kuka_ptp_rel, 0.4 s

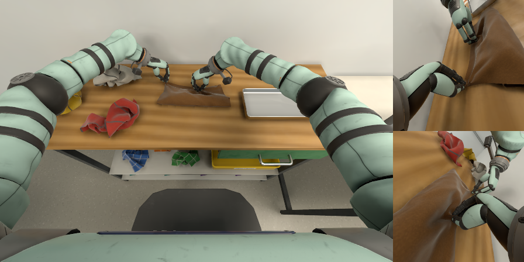R joints 75 27 -65 55 120 -64 -34, 591 -14 861, 1 3 -100, 16 99 3, 0, tips 13 37 102, 18 48 104, 3 46 103. L joints 75 38 -67 50 126 -62 -29, 638 142 866, -5 -3 -100, -48 88 0, 0, tips 13 -40 102, 19 -46 105, 4 -40 103. Torso joints 248. Base. Head 0 55. Camera 127 0 1354, 47 0 -88, 0 -100 0

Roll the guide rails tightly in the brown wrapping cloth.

R: PTP_REL {A1 0.22, A2 0.00, A3 0.12, A4 -0.16, A5 0.18, A6 -0.30, A7 0.07}
R: GRIP(0.5)
R: SET_thumb({thumb_x 0.1, thumb_y 1.0, thumb_z -0.2})
